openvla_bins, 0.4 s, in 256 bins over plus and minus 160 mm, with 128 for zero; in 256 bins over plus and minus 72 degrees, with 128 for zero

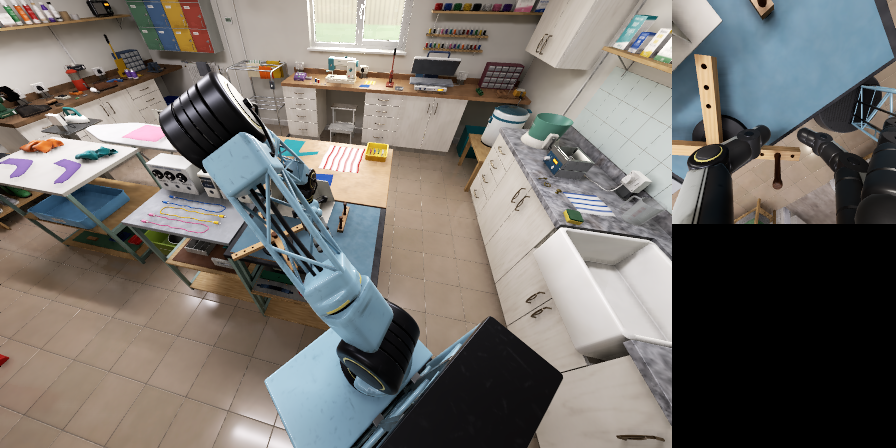R -114 33 1009, 3 71 70, 59 55 -59, 35, tips 0 -30 176, 30 125 157, 0 28 178, -30 124 157. Base. Camera 946, 0 -68 -73

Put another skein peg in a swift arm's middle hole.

184 96 167 127 138 138 60 128 128 128 128 128 128 128 128 128 128 128 128 128 128 128
